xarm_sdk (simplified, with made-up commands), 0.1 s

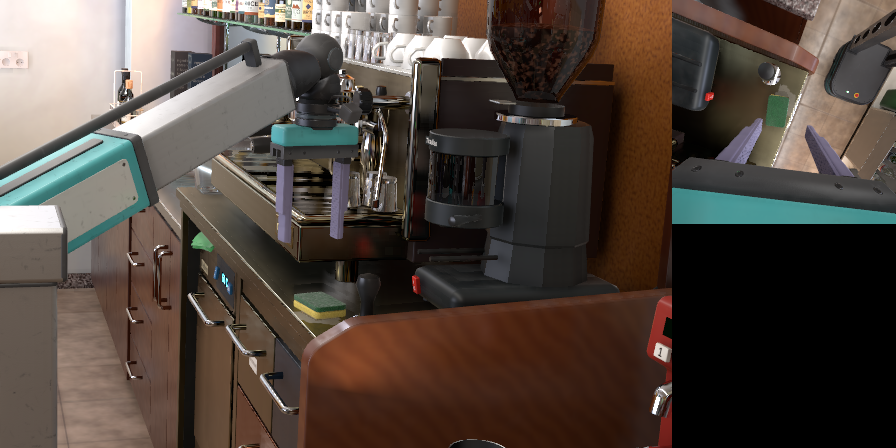R 429 -625 129, 0 0 -100, -20 98 0, 80. Camera -1164 -150 483, 93 -30 -20, -30 -95 5
arm.set_servo_cartesian([429.3, -625.0, 129.3, -179.9, 0.1, -168.4])
arm.set_gripper_position(531)

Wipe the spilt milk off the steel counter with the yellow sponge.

finish()
